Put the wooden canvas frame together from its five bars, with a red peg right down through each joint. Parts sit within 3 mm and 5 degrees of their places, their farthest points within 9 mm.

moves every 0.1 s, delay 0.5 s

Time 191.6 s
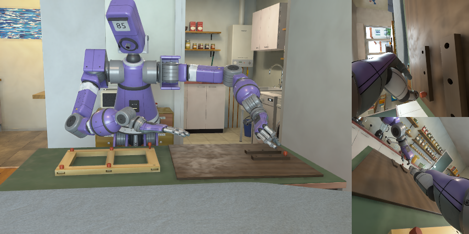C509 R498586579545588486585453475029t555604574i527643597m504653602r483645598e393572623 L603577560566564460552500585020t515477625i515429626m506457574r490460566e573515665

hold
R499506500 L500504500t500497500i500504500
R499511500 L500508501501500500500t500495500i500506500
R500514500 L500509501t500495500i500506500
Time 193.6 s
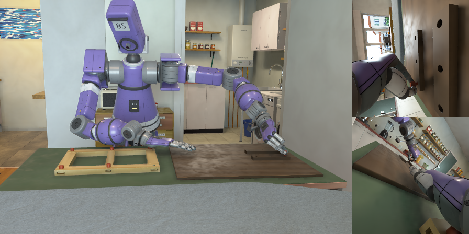C509 R500601579543589486586455476029t555604574i527643597m504653602r483645598e394575626 L608581560569563465546500589003t515468624i516442626m506456570r490460562e572518663

R453494492500509499500 L447500488500509499500
R451497493500509500500 L447501488500509499500
R449498493500509500500 L446500488500509500500
R450498492500509500500 L448500489501509500500e496500485
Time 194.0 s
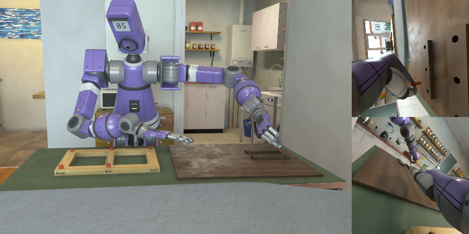C509 R496591580545588486585453475029t555604574i527643597m504653602r483645598e391573625 L599576557567563460552500586003t515468624i516443626m506456569r490459561e573516665

R451497492500509500500 L447500489501510499500e495499482
R451498493500509500500 L446500488500510499500e494501481
R450498493501509500500 L446501488500509500500
R449497492500509500500 L447500488500509500500
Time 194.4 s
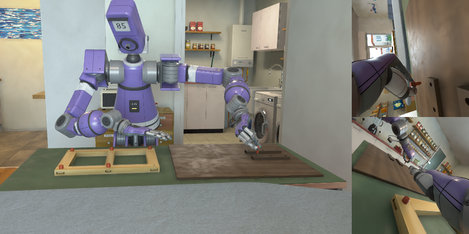C509 R472588576543588479580453463029t555604574i527643597m504653602r483645598e371573633 L573576551561562451564499577003t515468624i516443626m506456569r490459561e572518661

R449498492500509500500 L447501488500509499500
R450498493500509500500 L447501488500509499500
R452498493500509501500 L448500488500509500500
R454498493500509501500 L446500488500509500500e483501471
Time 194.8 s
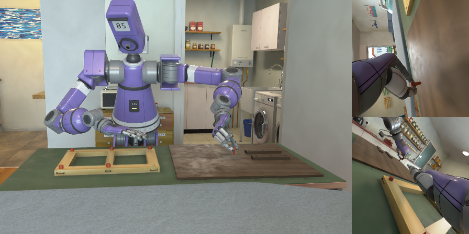C509 R453587573540588475574452453029t555604574i527643597m504653602r483645598e360570639 L552576546555562444573498569003t515468624i516443626m506456569r490459561e570518655

R459499494500508500500 L446500488500509499500
R471499496500505500500 L448500488501509499500
R482499497500503500500 L447501488501509500500
R492500498 L452501489500509500500
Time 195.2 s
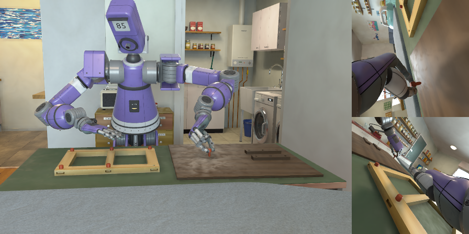C509 R428586569536588469566452442029t555604574i527643597m504653602r483645598e343560650 L526576540546561436582497557003t515468624i516443626m506456569r490459561e564521642

L457502491500510499500
L463504493500510499500
L473506496500509500500e486497487
L482506498500509500500e491497492
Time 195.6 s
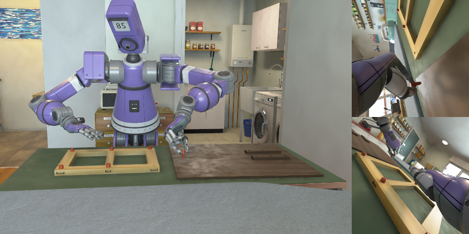C509 R415585567533588466561452437029t555604574i527643597m504653602r483645598e336553654 L502576534538561431589495545003t515468624i516443626m506456569r490459561e554521628

L488504498500507500500e494498495
L495503499500504500500
R500500500 L498501500
hold
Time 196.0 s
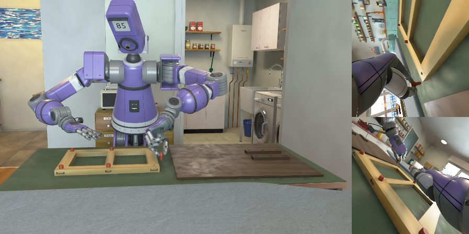C509 R414585567533588466561452437029t555604574i527643597m504653602r483645598e335552655 L485578531529561426594494532003t515468624i516443626m506456569r490459561e547522621

hold
L500501498502500500500
L500502496504500501500
L499503496504500502500
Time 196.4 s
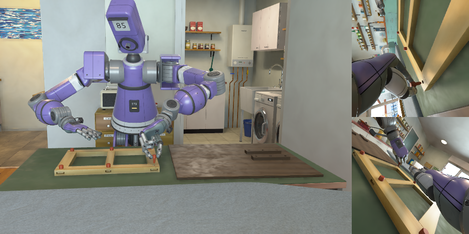C509 R414585567533588466561452437029t555604574i527643597m504653602r483645598e336552655 L482579530524561424597494526003t515468624i516443626m506456569r490459561e545521619

L500504498503500501500
L500504499
L500504499
L500503500
hold
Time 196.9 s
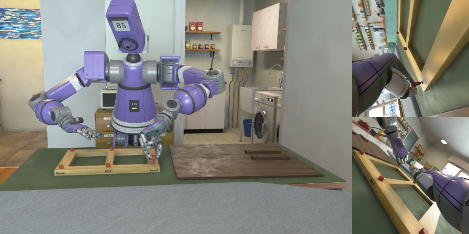C509 R414585567533588466561452437029t555604574i527643597m504653602r483645598e335552655 L482580529523564426597494525003t515468624i516443626m506456569r490459561e543519618

hold
L500502500t500497499i500504499m500500499
L500503500t500499500i500501500m500500499
Lt500501500i500499500m500500501
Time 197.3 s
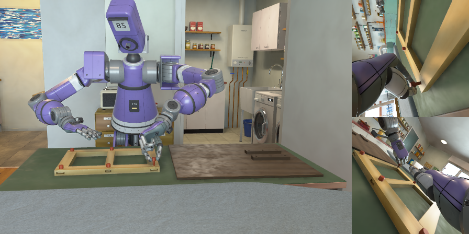C509 R414585567533588466561452437029t555604574i527643597m504653602r483645598e335552655 L482581529523565428597494525003t515468624i516443626m506456569r490459561e543519617

L501501500t501501500i500499500m500500501
L501495500t501502500i500498500
L500488500500499501500t501503500i500497500
L500481500501498504500t500506500i499493499r500500501
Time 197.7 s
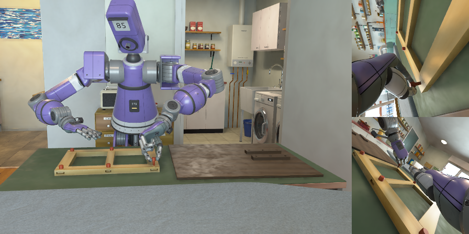C509 R414585567533588466561452437029t555604574i527643597m504653602r483645598e335552655 L482581529522565428597494525004t514468624i516443626m506456569r490459561e543519617

L500476499503496507500t500510500i499487499m500500502r500501503
L501475498504493511500t500510500i499487500r500501504
L500478496505491514500t501506500m500500502
L498483494506490516500m500500502r500500502
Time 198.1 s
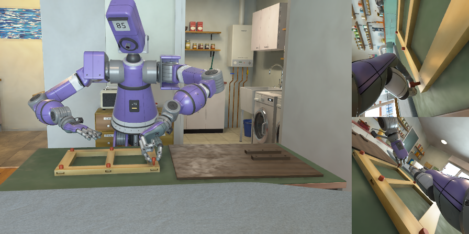C509 R414585567533588466561452437029t555604574i527643597m504653602r483645598e335552655 L482581529523565428597494525006t514469624i516441626m506456570r490459561e543519617

L496488491506490516500m500500502
L494493488506491515500m500500502
L492496487506491515500
L491500485505490516500
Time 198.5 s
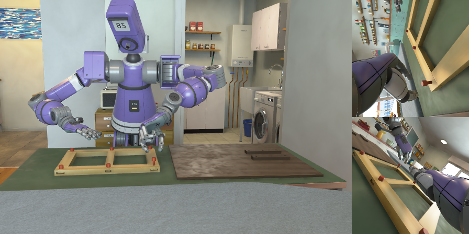C509 R414585567533588466561452437029t555604574i527643597m504653602r483645598e335552655 L482572529520570431595503531021t515479624i515429625m506456571r490460564e545514618

L490502483505490516500
L490503483505491515500
L489502483505491515500e485509491
L489503483506490516500
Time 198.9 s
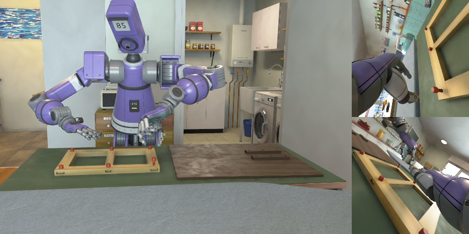C509 R414585567533588466561452437029t555604574i527643597m504653602r483645598e335552655 L479566525510581442585523547025t515481624i515425626m506456574r490460566e543515617

L489504483506490515500
L489504483505490515500
L490504484505491515500
L493503487504493512500
